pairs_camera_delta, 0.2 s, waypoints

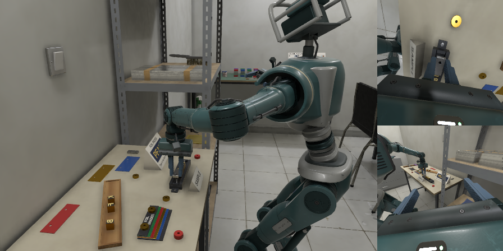R 351 -238 1509, -77 27 -58, -63 -47 62, 110. L -44 165 1024, 0 95 32, -99 -5 15, 21. Base. Camera 534, -1 -95 -31

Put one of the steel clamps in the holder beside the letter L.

L: position x=+1 y=+3 z=+2 rotation rx=+0.0 ry=+0.2 rz=-0.3 grip=-11
